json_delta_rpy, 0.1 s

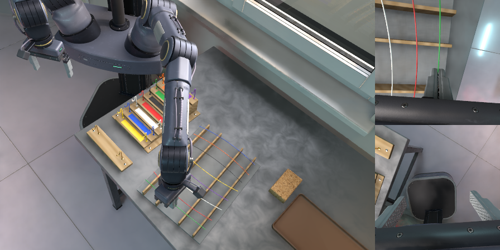R 376 -83 194, 0 0 -100, 0 -100 0, 110. L 684 419 62, 15 6 -99, 89 -45 11, 1. Camera 1032 468 1001, -57 -6 -82, -22 97 8

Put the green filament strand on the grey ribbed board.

{"left": {"position": {"x": 0.3, "y": 0.1, "z": -4.8}}}
